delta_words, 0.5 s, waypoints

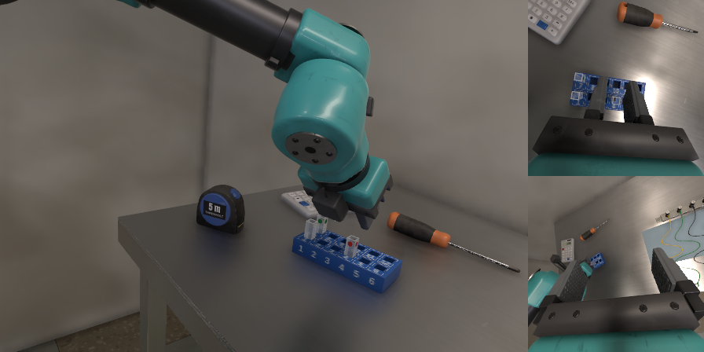R 202 -62 230, 57 63 53, 52 23 -83, 94. L 145 197 492, 44 71 55, 78 0 -63, 26. Camera 284, 3 31 95, 99 -10 0

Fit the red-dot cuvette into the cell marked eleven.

R right 0 L right 3 down 6 near 7 tipaway 0
